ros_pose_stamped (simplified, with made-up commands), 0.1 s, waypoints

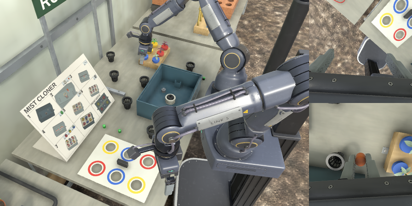R 514 -396 121, 13 0 -99, -1 -100 0, 21. L 320 400 325, 0 0 -100, 35 -94 0, 110. Base. Camera 312 792 1025, 7 -69 -72, -99 -13 3
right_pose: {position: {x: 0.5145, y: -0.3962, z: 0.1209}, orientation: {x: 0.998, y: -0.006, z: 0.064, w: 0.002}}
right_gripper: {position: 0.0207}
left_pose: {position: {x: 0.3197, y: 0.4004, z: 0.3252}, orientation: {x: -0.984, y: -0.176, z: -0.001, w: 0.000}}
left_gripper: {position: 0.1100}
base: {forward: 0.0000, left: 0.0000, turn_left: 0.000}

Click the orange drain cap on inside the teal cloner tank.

right_pose: {position: {x: 0.4730, y: -0.3628, z: 0.1402}, orientation: {x: 0.998, y: 0.000, z: 0.059, w: -0.001}}
right_gripper: {position: 0.0000}
left_pose: {position: {x: 0.3198, y: 0.4003, z: 0.3254}, orientation: {x: -0.985, y: -0.174, z: 0.000, w: -0.002}}
base: {forward: 0.0006, left: 0.0002, turn_left: 0.001}
